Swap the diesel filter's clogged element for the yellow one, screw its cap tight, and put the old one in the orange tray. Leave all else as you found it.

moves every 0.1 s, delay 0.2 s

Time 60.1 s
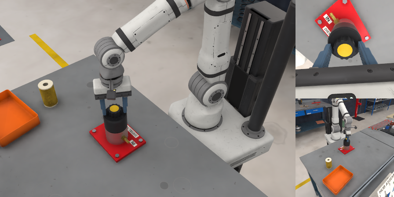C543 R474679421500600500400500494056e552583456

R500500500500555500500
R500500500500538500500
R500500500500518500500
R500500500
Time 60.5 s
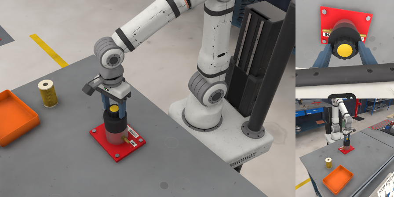C543 R473679420500600500426500568056e552583456

R500500500500500500479
hold
hold
hold
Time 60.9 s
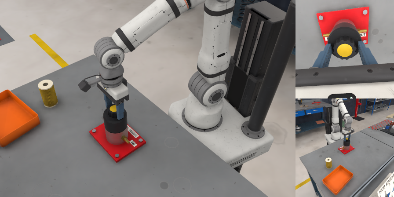C543 R474679421500600500438500579056e552583456

hold
hold
R500499500500498500500
R500499500500482500500
R500499500500461500500
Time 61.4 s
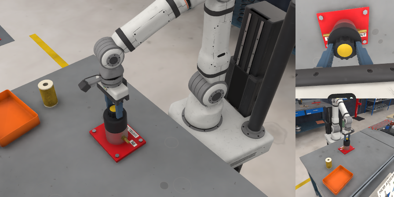C543 R473679421500600500438500578045e552583456

R500499500500447500500
R500498500500442500500
R500498500500441500500
R500498500501441500500
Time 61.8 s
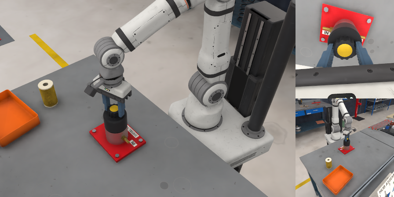C543 R474679421500600500410500543045e552583456

R500498500501441501500
R500498500501440501500
R500497500501440500500
R500497500501440501500
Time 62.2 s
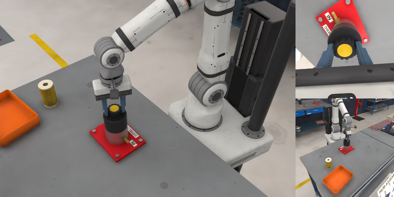C543 R474679421500600500407500463045e552583456

R500497500501441501500
R500497500501441500500
R500497500501441500500
R500497500501440500500
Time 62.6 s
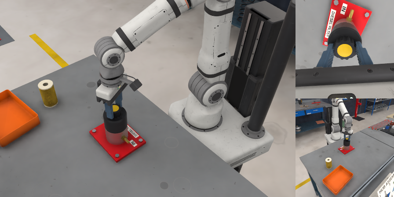C543 R474679421500600500465500406045e552583457

R500497500501440500500
R500497500501440501500
R500497500501441501500
R500497500501441501500
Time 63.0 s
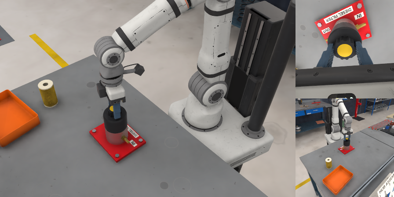C543 R474678421500600499547499412045e552583457

R500497500501441501500
R500497500501440501500
R500497500501440501500
R500497500501440501500
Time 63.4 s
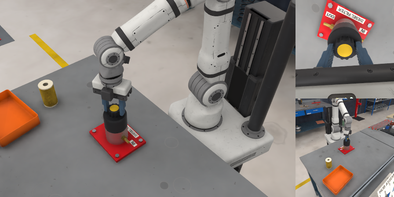C543 R474678421501600499599499485045e552583456

R500497500501441501500
R500497500500441501500
R500497500500440501500
R500497500500440501500
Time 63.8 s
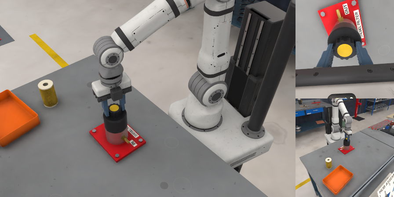C543 R474678421501600500583499555045e552583456

R500497500500442501500
R500497500500445501500
R500497500500462501500
R500497500500482501500
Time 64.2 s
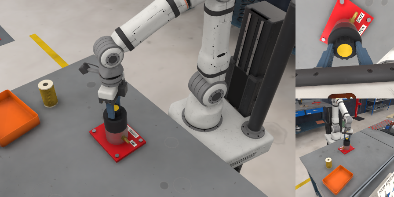C543 R473678421501600500506500600045e552583456

hold
hold
R500500500500500500500
hold
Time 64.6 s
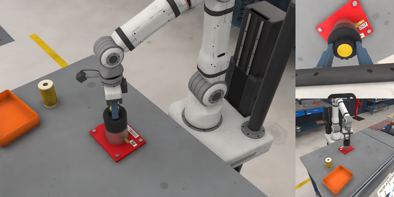C543 R473678421501600500481500598045e552583456

hold
hold
R500500500500500500511
hold
hold
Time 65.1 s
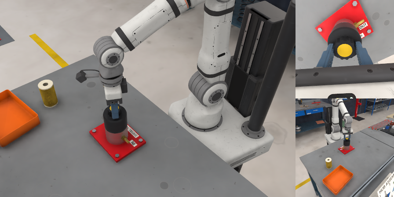C543 R473678421501600500481500598045e552583456

hold
hold
R500499500500514501500
R501498500500535501500
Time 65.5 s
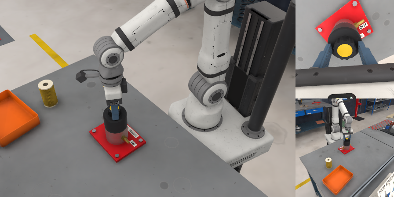C543 R473678421501600500481500598056e552583456

R501498500499551500500
R500499500499557500500
R499500500500559500500
R500500500500560500500
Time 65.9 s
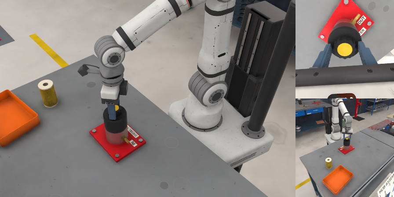C543 R474678421500600499531500595056e553583457

R500500500499560500500
R500500500499560500500
R500500500500559500500
R500501500500559500500
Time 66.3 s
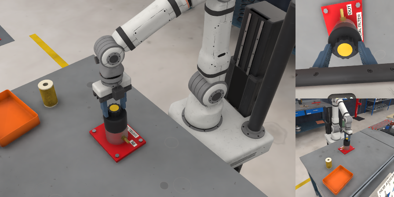C543 R473678420500600500587500550056e553583457

R500501500499559500500
R501500500499560500500
R500500500499560500500
R500500500500559500500
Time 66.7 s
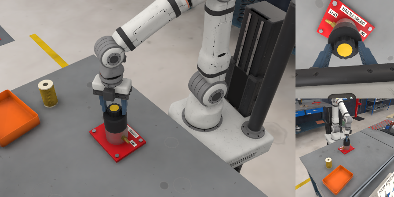C543 R473678420500600500595500469056e552583457

R500500500500559499500
R500499500499559500500
R500500500499560500500
R501500501499560500500
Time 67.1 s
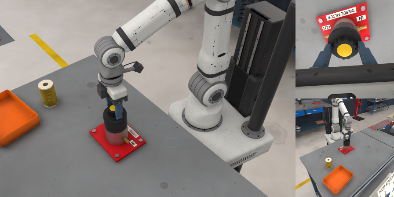C543 R474678420500600500531500405056e552583457

R500500500499559500500
R500500500500559500500
R500500500500559500500
R500500500499559500500
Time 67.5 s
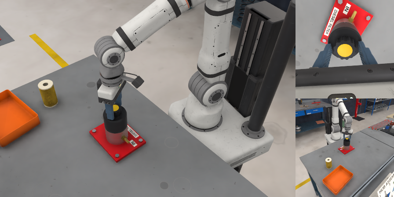C543 R474678421500600500450500413056e552583457

R500499500499560500500
R500499500499560500500
R500500500500559500500
R500500500500559500500
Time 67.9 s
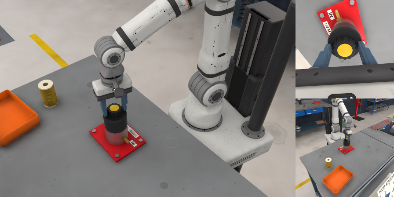C543 R474678421500600500402500479056e552583457

R500500500500559500500
R500500500499557500500
R500500500499542500500
R500500500500521500500
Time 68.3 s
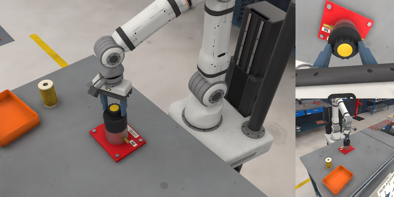C543 R474678421500600500418500558056e552583457

hold
R500500500500500500479
hold
hold
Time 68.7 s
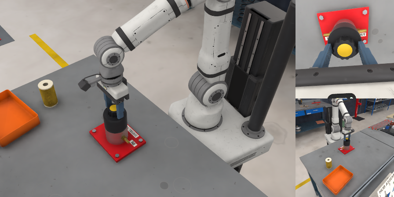C543 R473678420500600500438500578056e552583457

hold
hold
hold
hold
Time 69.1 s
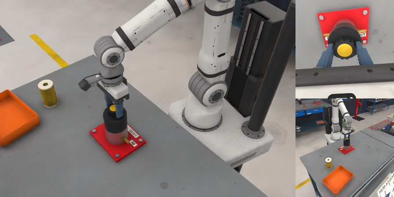C543 R474678421500600500438501578045e552583457

R500499500500487500500
R500499500501466500500
R500499500501449500500
R500499500501442500500
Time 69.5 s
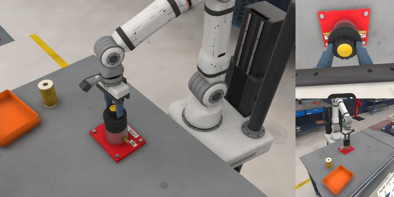C543 R474678421500600500429501570045e552583457

R500498500501441501500
R500498500501441501500
R500498500501441501500
R500498500501440501500
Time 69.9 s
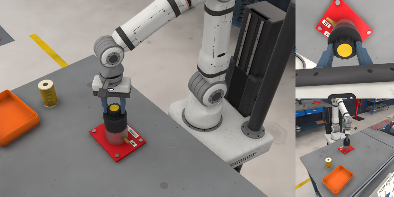C543 R474678421501600499400501498045e552583457

R500498500501440501500
R500497500501440501500
R500497500500441501500
R500497500500441500500
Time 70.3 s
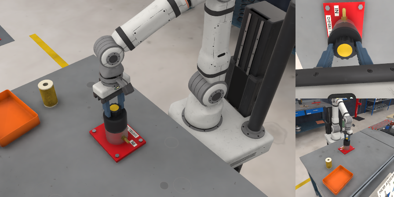C543 R474678421500600500435500424045e552583457

R500497500501440500500
R500497500501440500500
R500497500501441501500
R500497500501441501500
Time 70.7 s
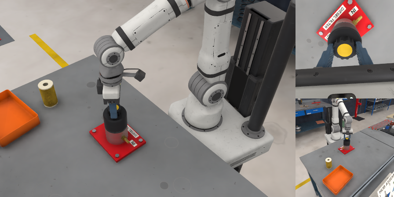C543 R474678421500600499513499401045e552583457

R500497500501440501500
R500497500501440501500
R500497500501441501500
R500497500501441501500
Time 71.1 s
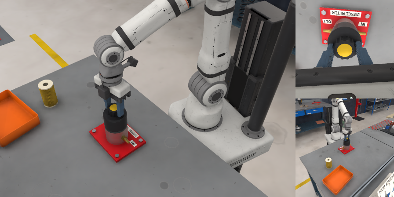C543 R474678421501600499588499452045e552583457

R500497500501440501500
R500497500501440501500
R500497500501441501500
R500497500500441501500
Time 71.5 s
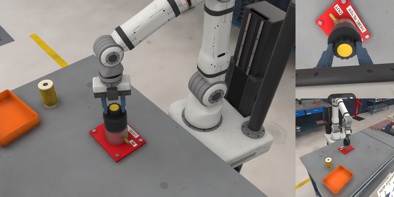C543 R474678421501600499597499523045e552583457

R500497500500440501500
R500497500500440501500
R500497500500441501500
R500497500500443501500
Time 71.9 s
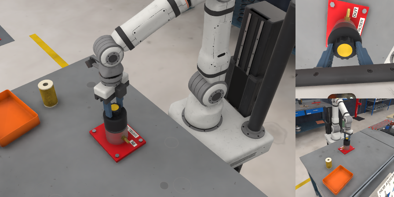C543 R474677421501600500548500588045e552583457

R500497500500458501500
R500497500500479501500
hold
hold
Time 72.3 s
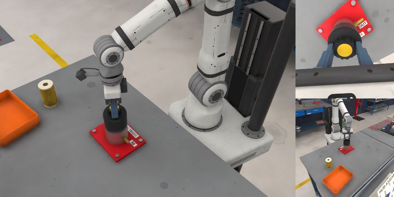C543 R474677421501600500483500599045e552583457

R500500500500500500500
hold
hold
hold
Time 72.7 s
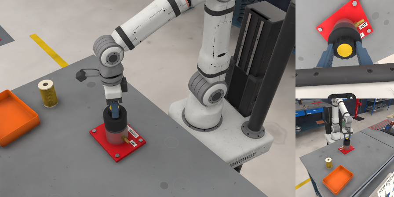C543 R474677421501600500481500598045e552583457

hold
R500500500500500500511
hold
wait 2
R500499500500508501500
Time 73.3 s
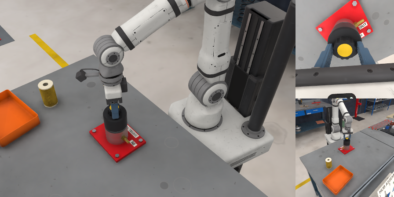C543 R474677421501600500481500598055e552583457

R500498500500524501500
R501498500500540500500
R500499500499552500500
R500500500499557500500
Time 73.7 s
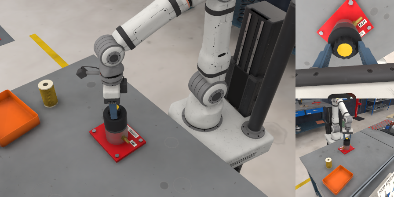C543 R474677421500600500502500600056e553583457

R500500500500559500500
R500500500500559500500
R500501500500560500500
R500500500499560500500
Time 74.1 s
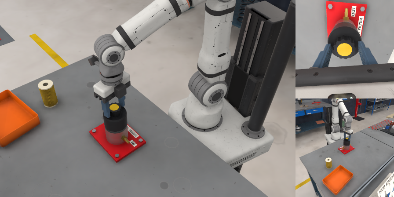C543 R474677421500600500573500568056e553583457

R500500500499559500500
R500500500500559500500
R500501500500559500500
R500500500499560500500
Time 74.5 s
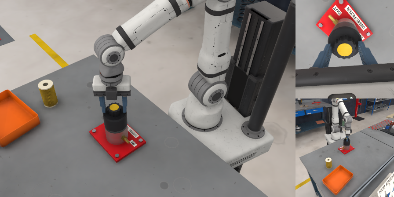C543 R473677421500600500600500491056e553583457

R500500500499560500500
R501500500499559500500
R500500500500559500500
R500500500500559500500
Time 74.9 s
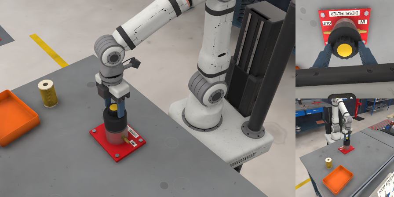C543 R474677421500600500560500420056e553583457

R500500500499559500500
R500500500499559500500
R500499501499560500500
R500499500499560500500
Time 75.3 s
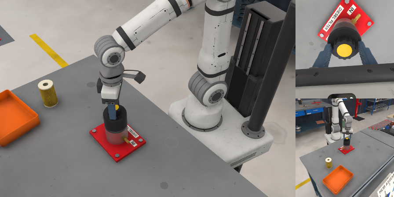C543 R474677420500600500482500402056e553583457

R500500500499560500500
R500500500500557500500
R500500500500551500500
R500500500499538500500
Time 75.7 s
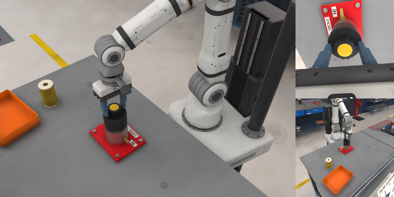C543 R474677421500600500410500457056e553583457

R500500500499520500500
hold
hold
R500500500500500500479
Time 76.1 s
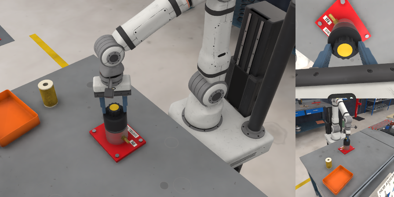C543 R474677421500600500400500490056e553583457

hold
hold
hold
hold
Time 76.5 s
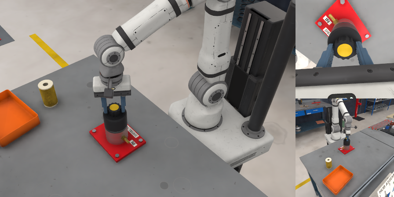C543 R474677421500600500400500490045e553583457

hold
R500499500500492500500
R500499500501476500500
R500499500501459500500
R500499500501448500500
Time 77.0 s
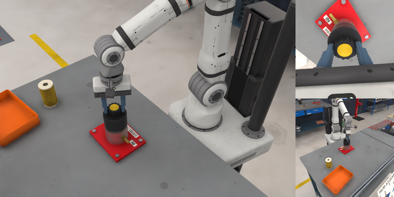C543 R474677421500600500401500483045e553583457

R500498500501443500500
R500498500501441500500
R500498500501441500500
R500498500501440500500
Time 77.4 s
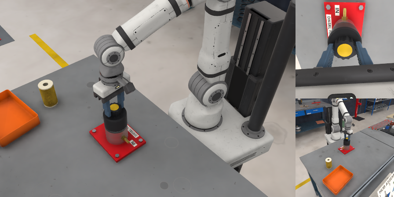C543 R474677421500600499438500422045e553583457

R500498500501440500500
R500497500501440501500
R500497500501441501500
R500497500501441501500
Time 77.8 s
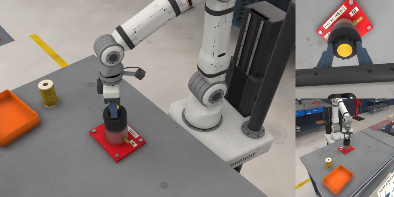C543 R474677421501600499517499401045e553583457

R500497500501441501500
R500497500501440501500
R500497500501440501500
R500497500501440501500
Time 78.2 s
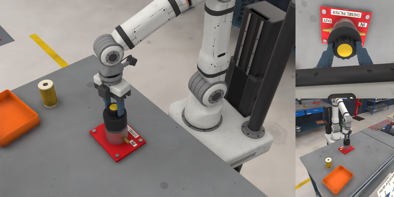C543 R474677421501600499589499455045e552583457

R500497500501441502500
R500497500501441502500
R500497500500441501500
R500497500500440501500
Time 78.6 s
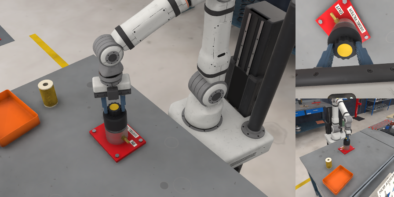C543 R474677421501600500596499526045e552583457

R500497500500440501500
R500497500500440501500
R500497500500443501500
R500497500500449501500
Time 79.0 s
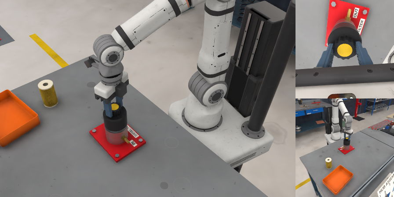C543 R474677421501600500545500589045e552583457

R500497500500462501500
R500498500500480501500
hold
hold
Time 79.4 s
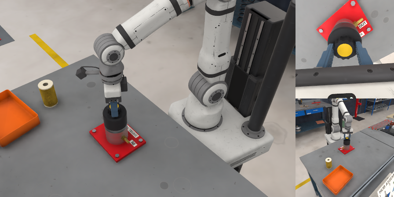C543 R473676421500600500483500599045e553583457

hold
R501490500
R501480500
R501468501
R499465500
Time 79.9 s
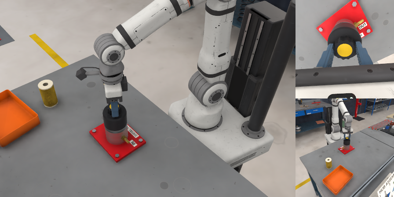C543 R473674420500600500481500598045e555583458

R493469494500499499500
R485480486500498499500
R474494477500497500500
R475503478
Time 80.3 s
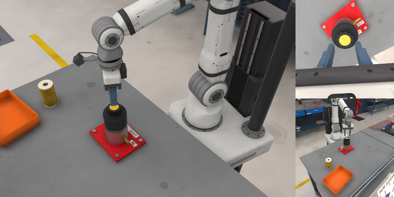C543 R473662420500600499481500598039e556582458

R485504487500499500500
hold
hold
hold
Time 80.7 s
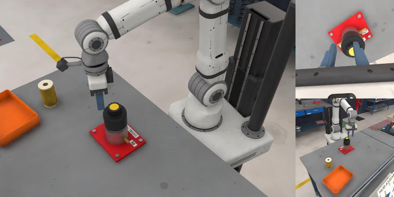C543 R464662412500600500478500598035e547583454

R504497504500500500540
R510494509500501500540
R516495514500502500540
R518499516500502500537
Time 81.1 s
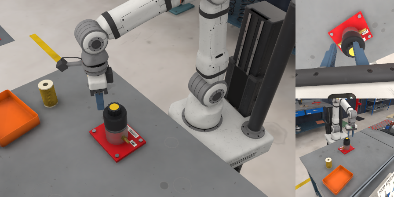C543 R465661413500600500478500598035e547583454

R517506515
R514511512501501500500
R508514507
R504514503500501500500
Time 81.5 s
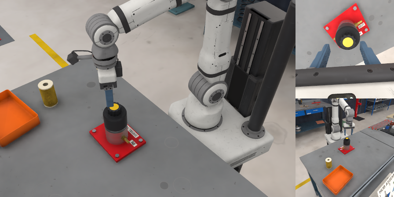C543 R471661419500600499480500598068e555583458

R501509501
hold
hold
R499511500
